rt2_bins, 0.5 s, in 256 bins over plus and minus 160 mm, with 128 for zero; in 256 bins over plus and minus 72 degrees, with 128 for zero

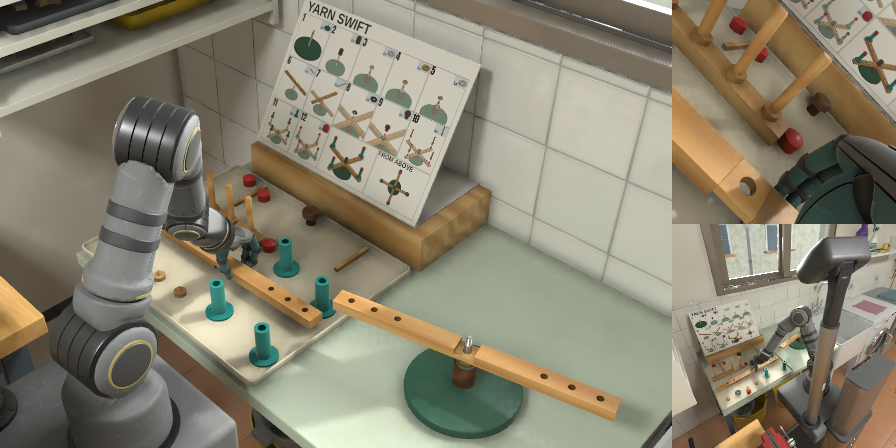R 419 197 27, 0 5 -100, 100 6 0, 24, tips 13 21 104, 17 58 105, 4 58 106. Base. Camera -265 -717 991, 57 56 -61, 70 -72 0

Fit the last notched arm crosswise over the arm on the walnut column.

0 130 108 192 128 128 111 225 128 128 128 128 128 128 128 128 128 128 128 128
